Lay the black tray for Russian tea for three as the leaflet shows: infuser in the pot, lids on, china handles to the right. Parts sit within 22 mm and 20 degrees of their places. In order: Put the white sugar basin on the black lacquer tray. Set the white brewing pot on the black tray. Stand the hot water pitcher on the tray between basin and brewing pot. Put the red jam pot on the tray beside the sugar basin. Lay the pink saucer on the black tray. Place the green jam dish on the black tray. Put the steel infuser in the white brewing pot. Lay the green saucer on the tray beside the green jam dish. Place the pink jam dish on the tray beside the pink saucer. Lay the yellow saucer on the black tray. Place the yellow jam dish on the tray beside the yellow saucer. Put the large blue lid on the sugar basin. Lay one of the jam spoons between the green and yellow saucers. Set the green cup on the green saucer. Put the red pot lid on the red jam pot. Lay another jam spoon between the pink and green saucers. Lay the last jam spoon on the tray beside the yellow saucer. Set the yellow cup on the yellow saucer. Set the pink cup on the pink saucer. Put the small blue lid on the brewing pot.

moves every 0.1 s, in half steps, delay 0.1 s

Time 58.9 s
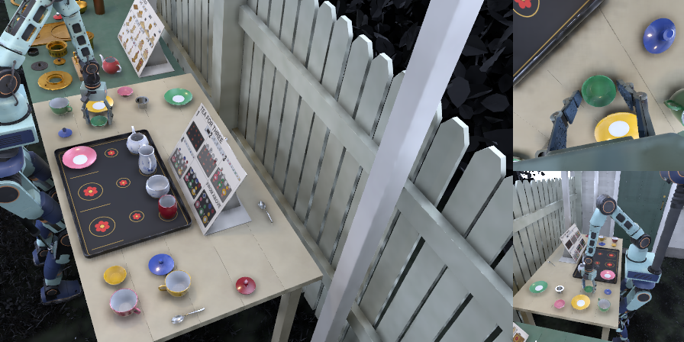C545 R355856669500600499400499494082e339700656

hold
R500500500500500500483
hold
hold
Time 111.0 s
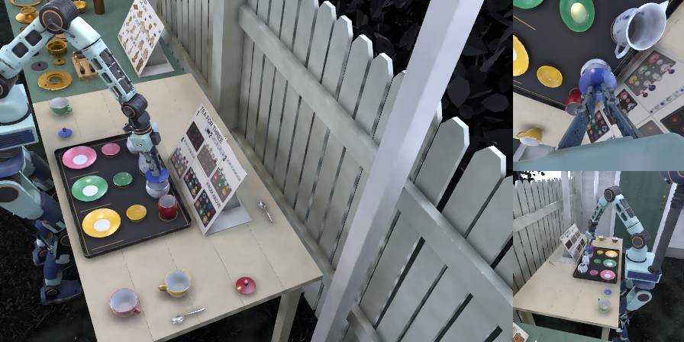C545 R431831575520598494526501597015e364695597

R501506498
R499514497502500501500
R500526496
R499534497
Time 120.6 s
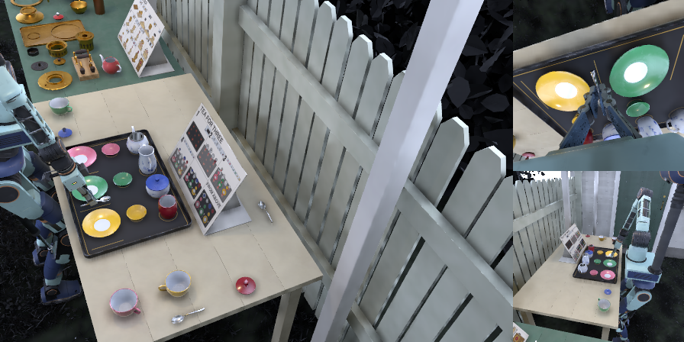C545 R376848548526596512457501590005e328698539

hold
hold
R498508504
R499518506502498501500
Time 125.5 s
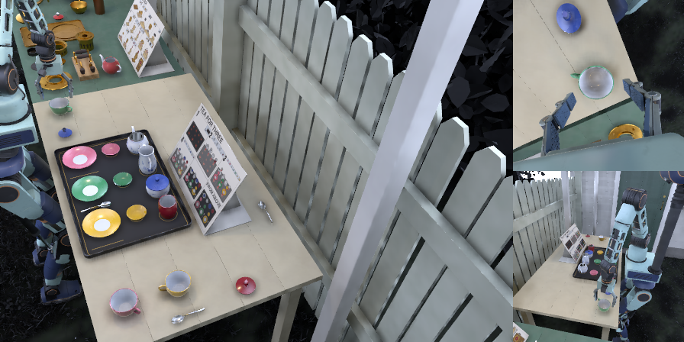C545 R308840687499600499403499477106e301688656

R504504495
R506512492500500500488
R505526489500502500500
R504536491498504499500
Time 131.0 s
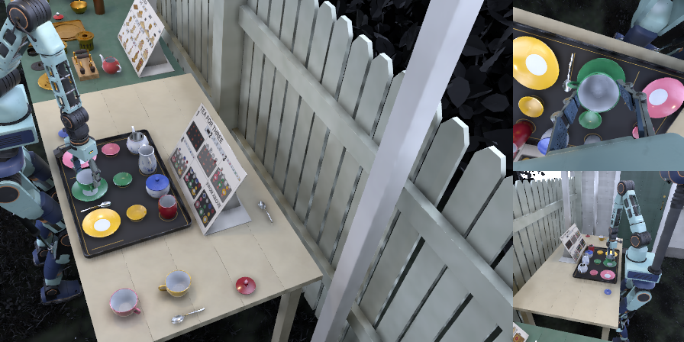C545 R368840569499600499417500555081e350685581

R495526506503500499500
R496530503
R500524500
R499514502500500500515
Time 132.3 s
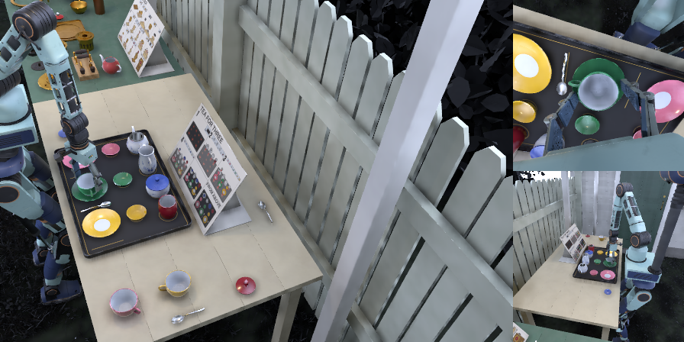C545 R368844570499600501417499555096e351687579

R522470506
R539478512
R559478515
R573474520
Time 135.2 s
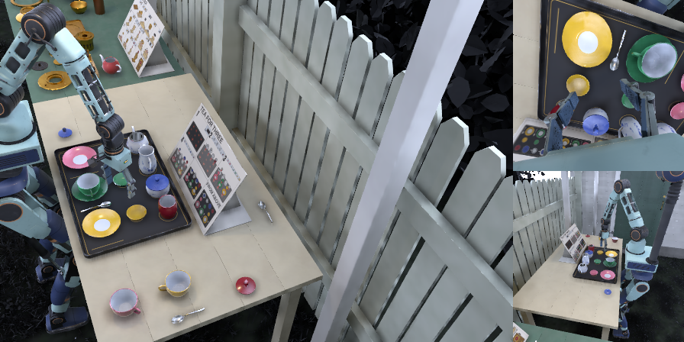C545 R404832549499600500417499556096e366685562

B500464500
B500463500
B500461500
B500461500
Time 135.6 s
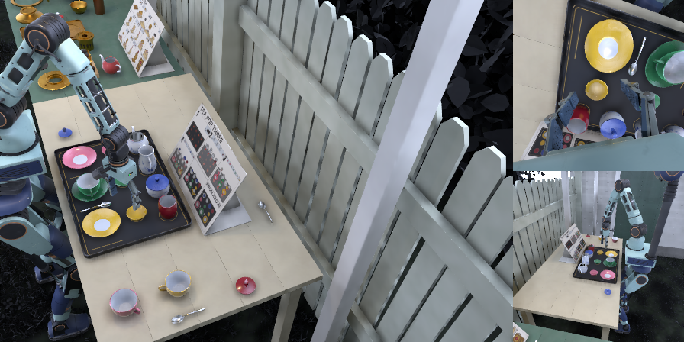C545 R411832534499600500417499556096e373685548

B500461500
B500461499
B500459499
B500459500
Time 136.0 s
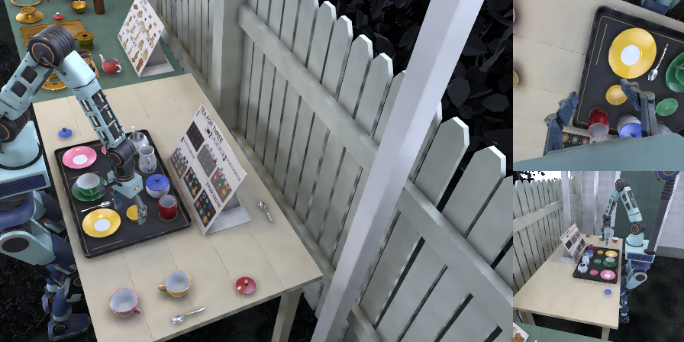C545 R418832519499600500417499556096e380685532

B500460500
B500460500
B500461500
B500461500
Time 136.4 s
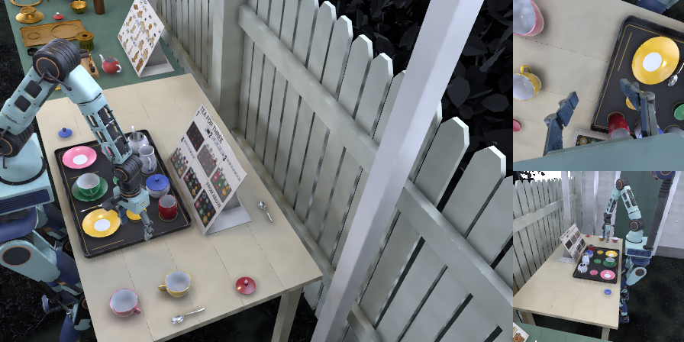C545 R425832505499600500417499556096e386685521

B500462500
B500462499
B500463499
B500464500
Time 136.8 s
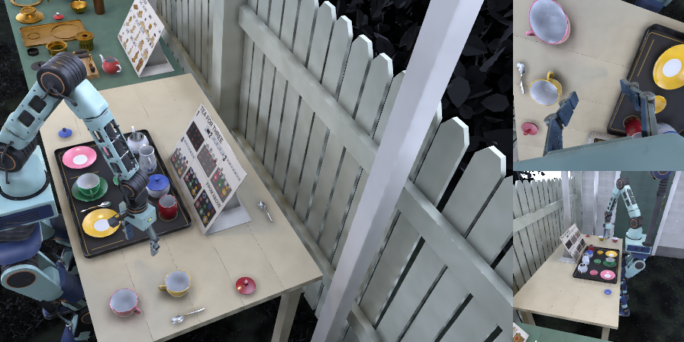C545 R432832490499600500417499556096e393685505

B500466500
B500468500
B500469500
B500471500
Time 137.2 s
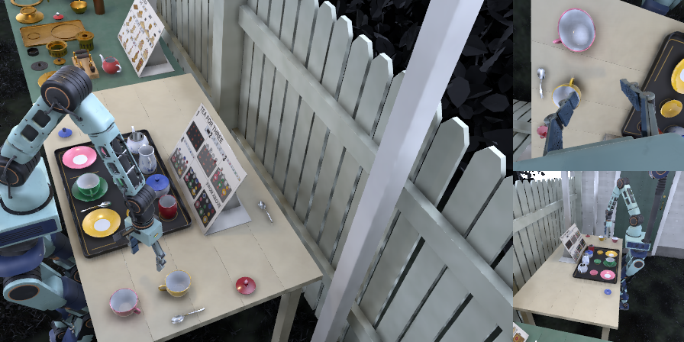C545 R439832475499600500417499556096e401685489

B500473500
B500475500
B500477500
B500479500
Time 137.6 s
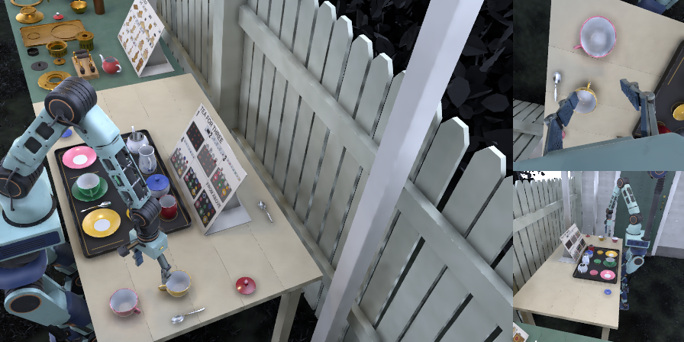C545 R444832464499600500417499556096e406685479

B500481500
B500483500
B500486499
B500489499
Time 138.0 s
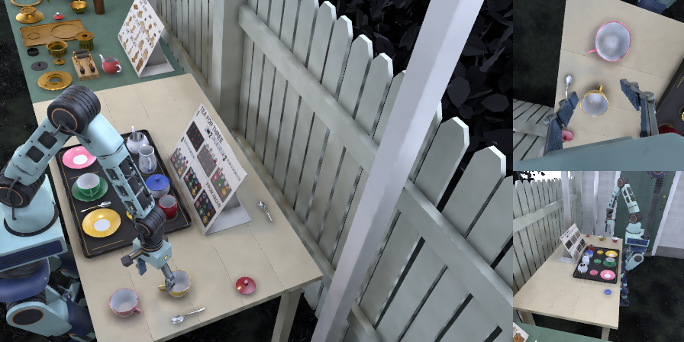C545 R448832457499600501417499556096e409685472

B500491500
B500493501
hold
B500499500
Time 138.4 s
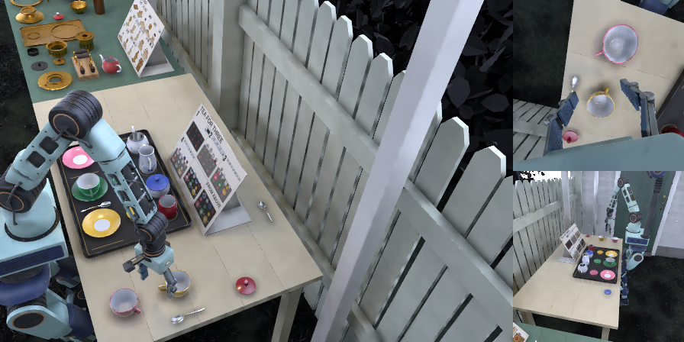C545 R449832454499600501417499556096e410685469

hold
hold
R502500501
R510502503500502500500
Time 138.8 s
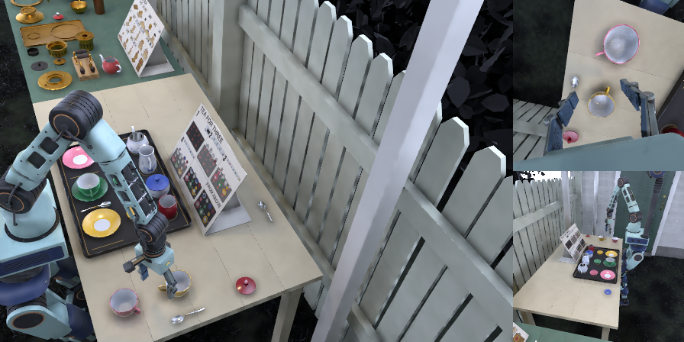C545 R449832454499600500417499556096e410685469

R522504506500504500500
R540508513500508500500
R560510518500514500460
R583512526500520500460
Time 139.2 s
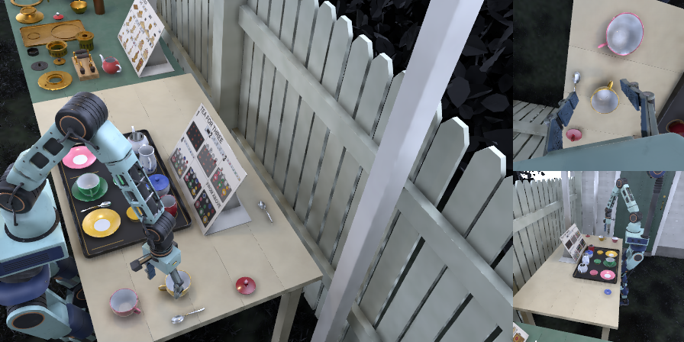C545 R458833456499600500421499561096e415688472

R601514531500526500460
R612516534500532500460
R617518534501536498465
R619518535501538498500
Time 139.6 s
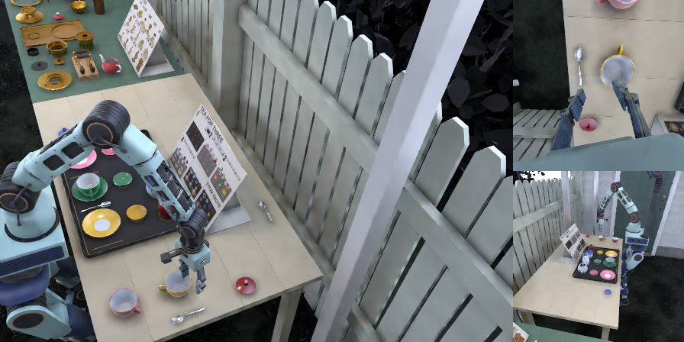C545 R478836462498600501434499575056e424696477

R619518535501538498500
R615518533499536497500
R607518531499530497500
R589514527499522497500
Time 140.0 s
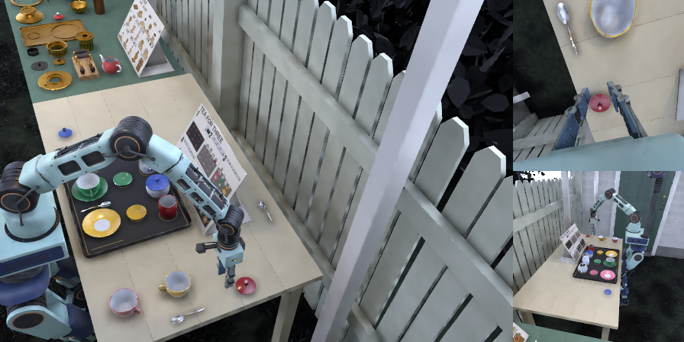C545 R506841470498600500459499591042e439717485

R572512521501516498500
R549506513501510498500
R531504506499506497500
hold
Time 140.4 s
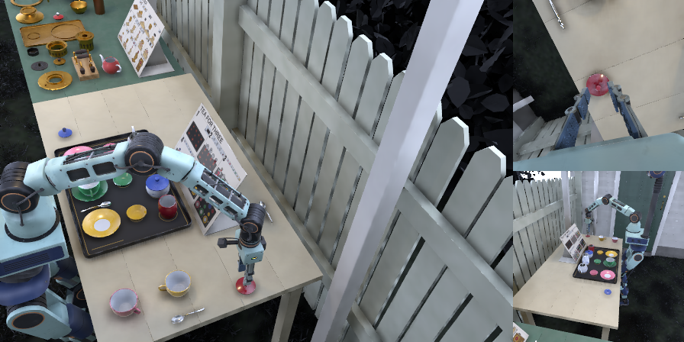C545 R517842474498600500467499595042e443728486

R504500502
R500500500501500498500
hold
hold
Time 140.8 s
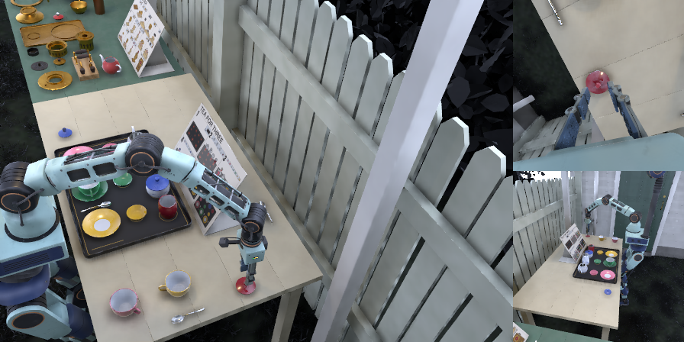C545 R518842474499600500468500595042e443728486

R503506499
R503516499500500500483
R503530499
R503536499
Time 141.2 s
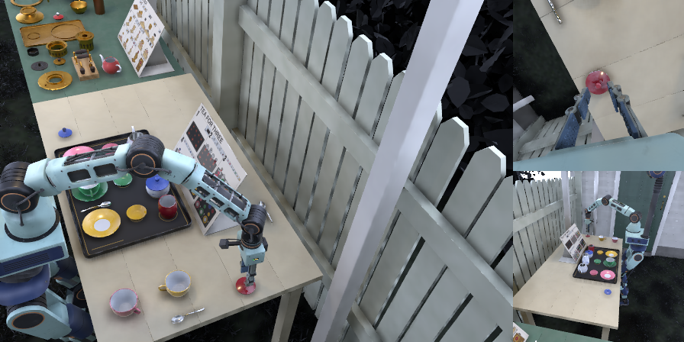C545 R518846474499600500468500595033e444731486

R501536498
R499530497
R500520500
R500512500
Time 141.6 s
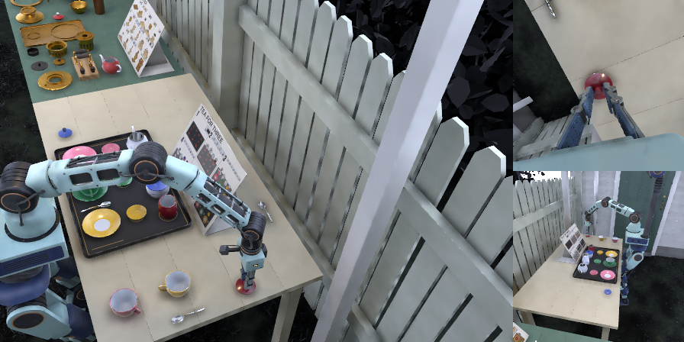C545 R518852473499600500468500595025e445735485

R502506501
hold
hold
R498500499500500500483
hold
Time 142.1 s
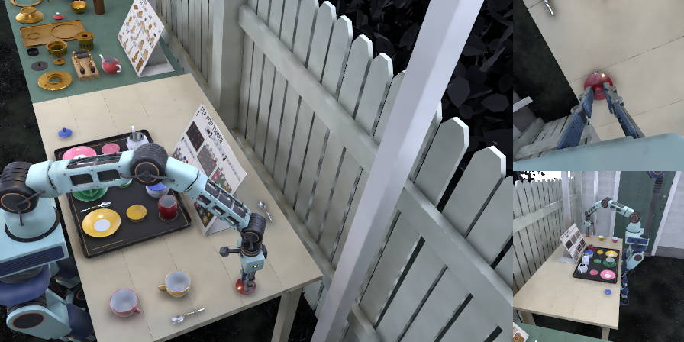C545 R518853473499600500468500595025e446736485

R500500500
hold
hold
hold
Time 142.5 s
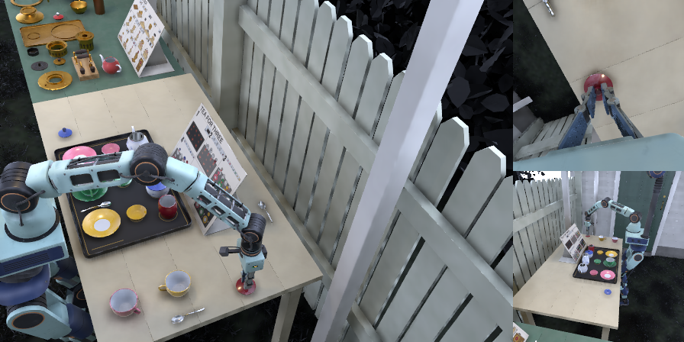C545 R518853473499600500468500595015e446735485

hold
hold
R499490502e497494510
R496480503
R489468510
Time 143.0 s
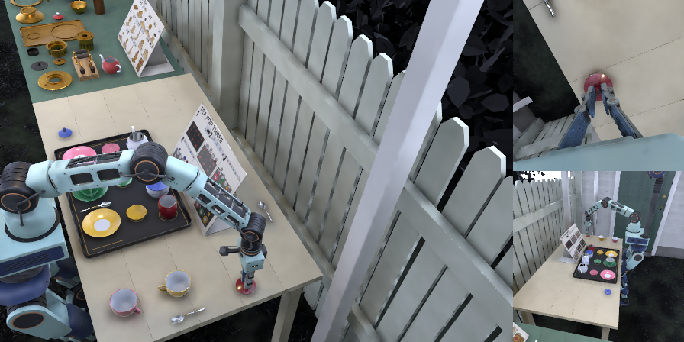C545 R518851474500600500468500595014e445734486

R477462525
R459462544500498500500
R439466562499496502500
R426468575499494502500
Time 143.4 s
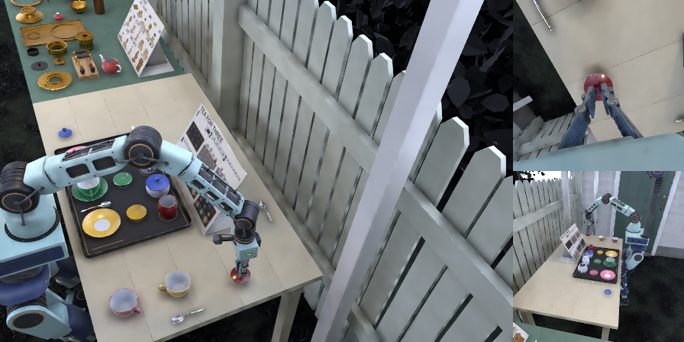C545 R509843482500600500467500594014e440721492

R417468585499492502500
R411470588499492502500
R412472586499492502500
R414472587501492503500
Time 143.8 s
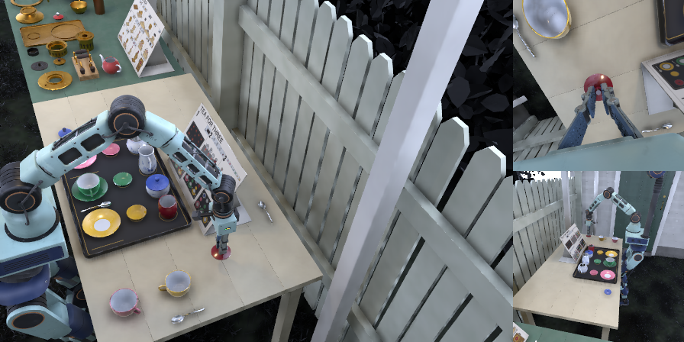C545 R491837501501600500461501592014e427705503

R414472587501492503500
R411472588501492503500
R411474588499492502500e435462544
R413476589499492502500e435466544
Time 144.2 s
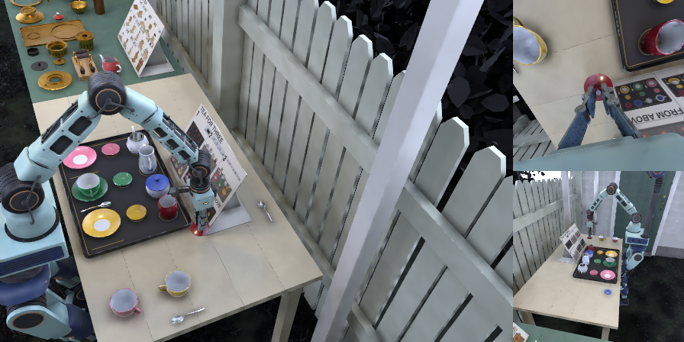C545 R474831517500600500456500590014e418697509

R414480587499492502500e438472537
R415484585501492503500e443476530
R419486581501494503500
R434488568502496501500
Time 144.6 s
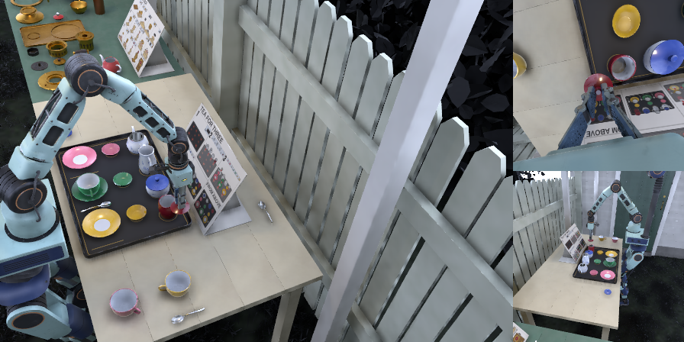C545 R456827536500600500451500587014e403691518

R447490555502496501500
R462494537
R476496522499498502500
R490498511
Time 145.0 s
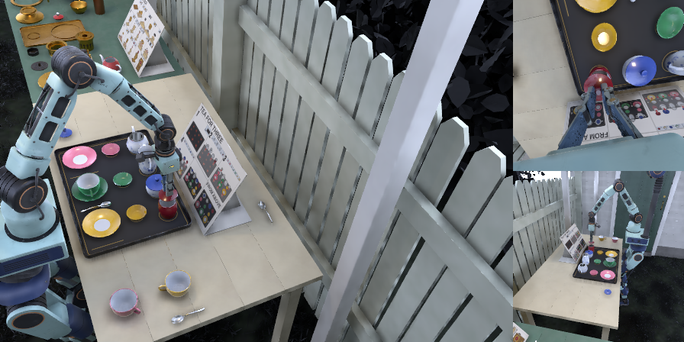C545 R445825547500600500449500586014e395688522

R498500504
hold
hold
R501506498
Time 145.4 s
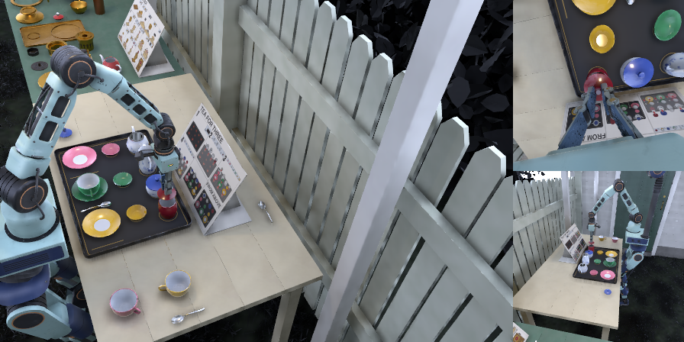C545 R445826547499600500449500586014e395688522

R502516496
R502528496
R501534498
R500534500503500499500
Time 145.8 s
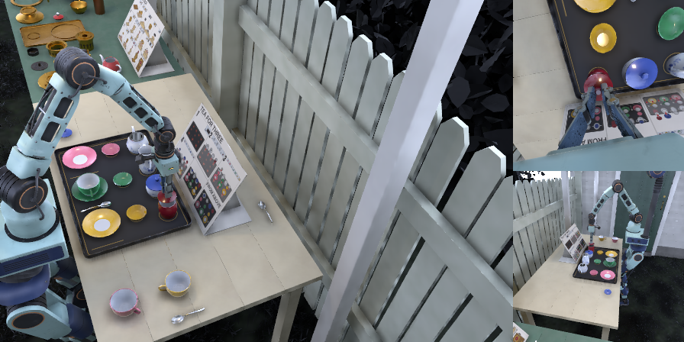C545 R445830546499600500449500586014e397690523

R500526500
R498518499
R500510500500500500513
hold
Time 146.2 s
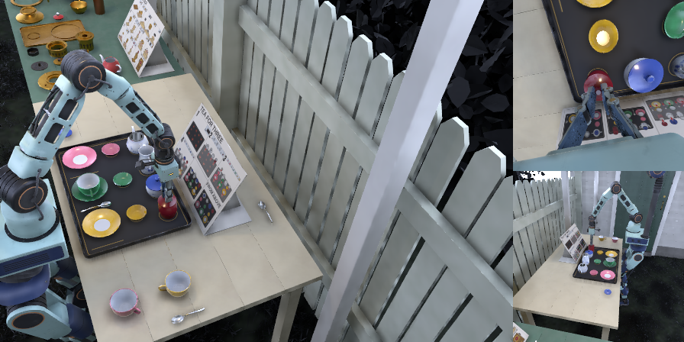C545 R445835546500600501449499586016e400693524

hold
R500500500
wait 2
R500490500
R501478498
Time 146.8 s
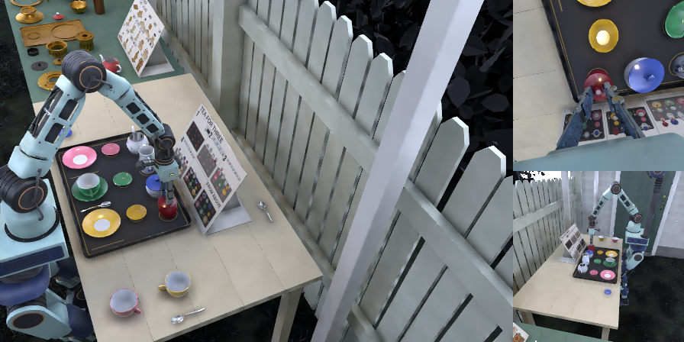C545 R445835546500600501449499586028e400692524

R503466493
R510462483498496499500
R524470463497488496500
R537482442499482493500
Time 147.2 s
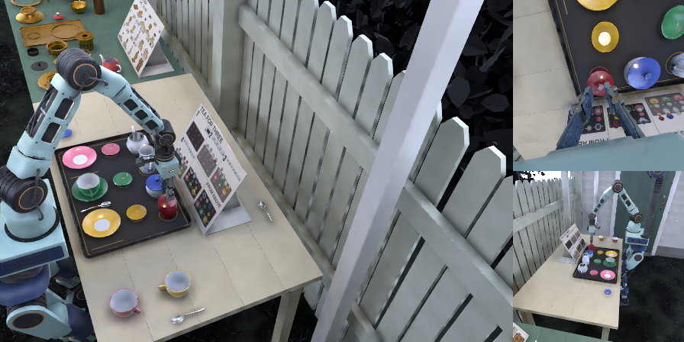C545 R446829545500600500448500585028e397689521

R555490422498472490500
R573496413497462488500
R590502414497456483500
R601508424500452482500
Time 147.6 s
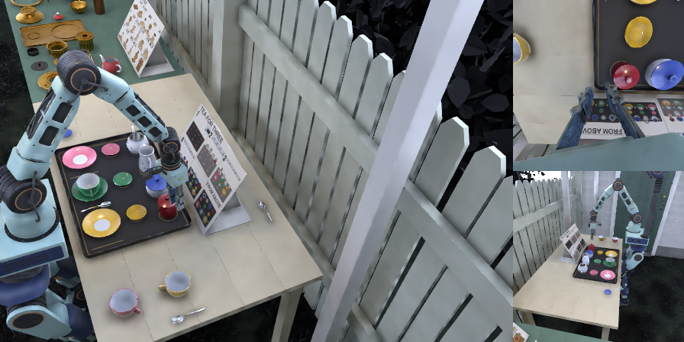C545 R460826527508600500429506570028e404687510

R613514441501448480500
R618518457503444479500
R622520477505444480500
R626520492508444479500
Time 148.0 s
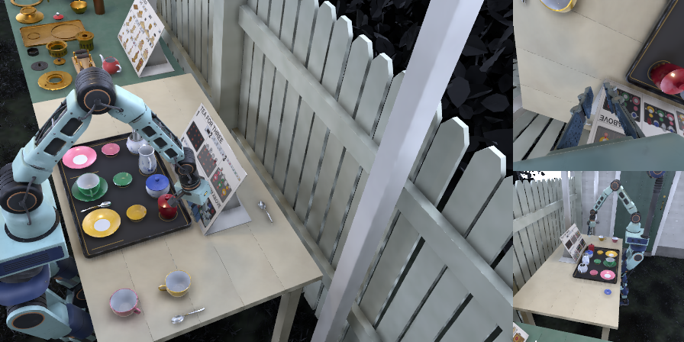C545 R484830516520598508408516537028e419694494

R625522513510442480500
R620522531513444482500e573582422
R613524552514446485500e570596438
R604526570514448485500
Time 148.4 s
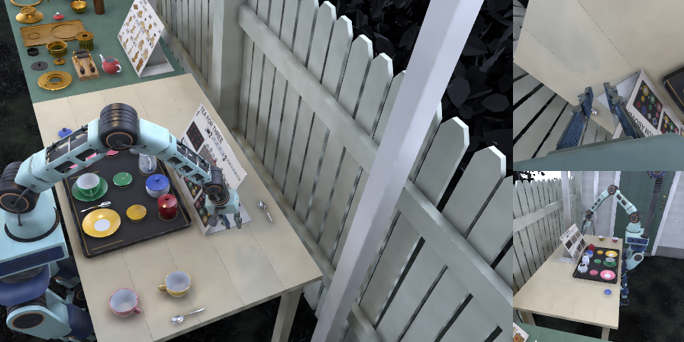C545 R511835519525593525404527498028e436711478

R591528579515454487500
R582530584513460491500
R563530572512470493500
R547530558510478494500
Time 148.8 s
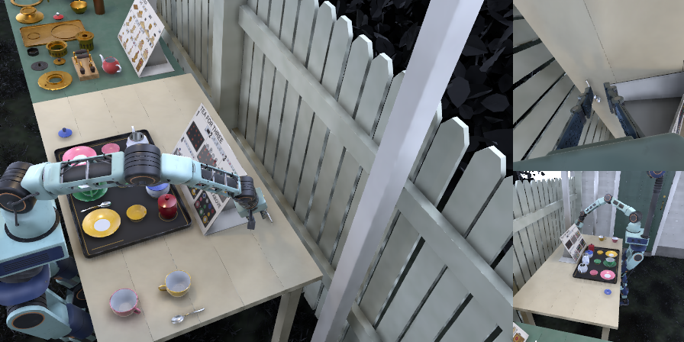C545 R530841535521589541411535470028e446737477

R529526536506486496500
R516522521504492497500
R506512510
R501504503
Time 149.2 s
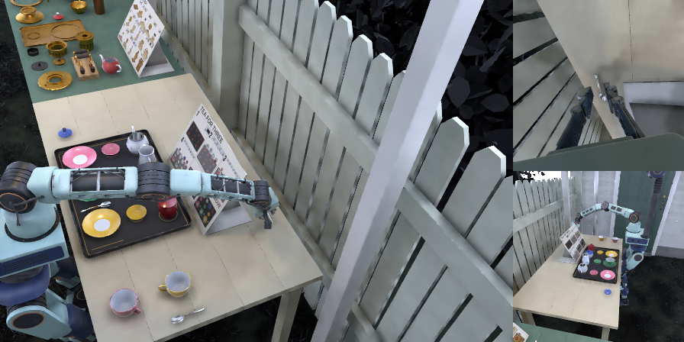C545 R536846542518587546415538463028e448749481

hold
hold
hold
hold
hold
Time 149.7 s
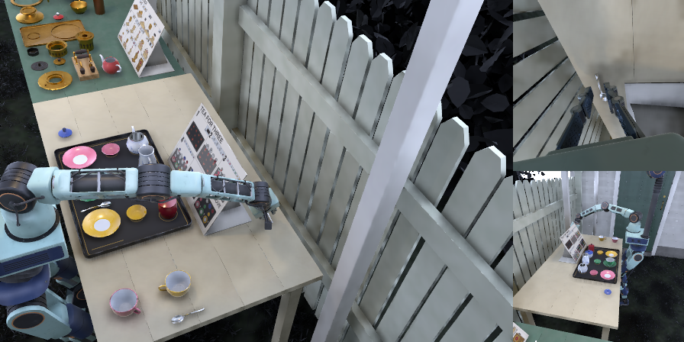C545 R536846542519587546415538463028e448748481

R499500502
hold
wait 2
R499506506500498500500
R499514515500498500489
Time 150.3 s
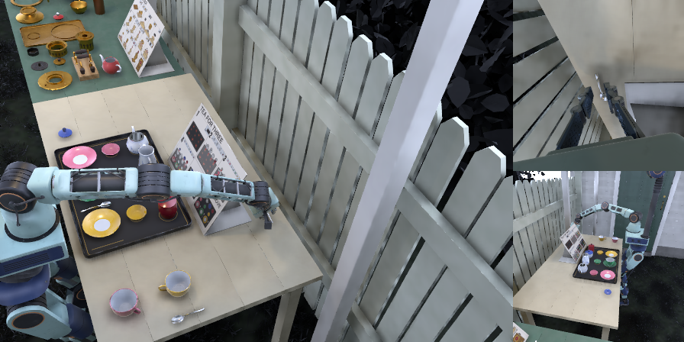C545 R536846542519587546415538463028e448748481

R500526529502496501500
R501536534
R501538534500498500500
R502530528
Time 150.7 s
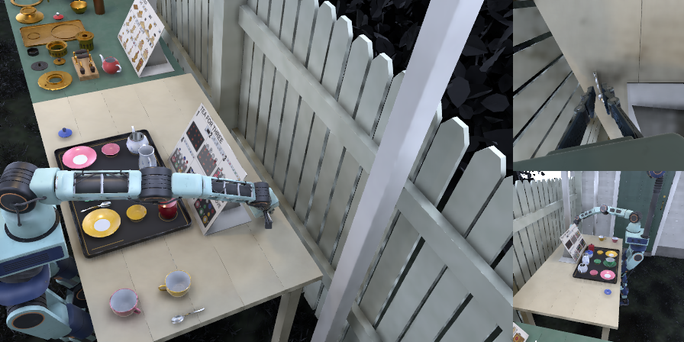C545 R536853549517586547416538461017e448758487

R502520519
R501512512501500498496
R502506505
R500506504
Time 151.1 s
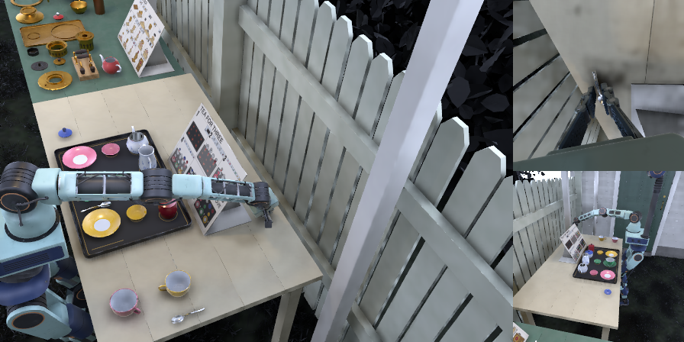C545 R536856552517586548417539461013e448762490

hold
hold
R499502502500500500488
hold
